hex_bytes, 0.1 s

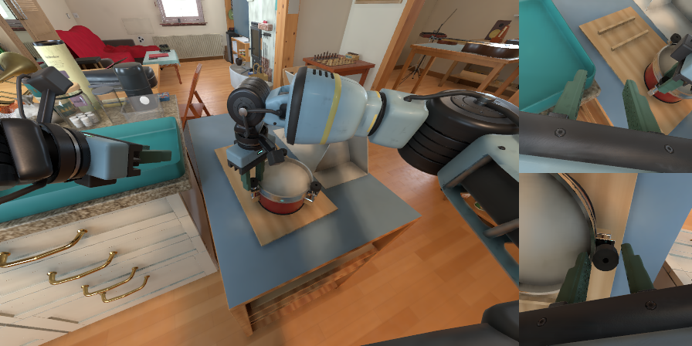R -17 336 321, 0 100 -1, -68 -1 -74, 37. L -206 207 272, 26 58 77, 95 0 -32, 43. Base. Head -8 44. Camera 456, 0 69 72, 100 0 0

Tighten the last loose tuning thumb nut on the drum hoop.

8008008007FE8007B2AA28008008008008008009B2800800800800800
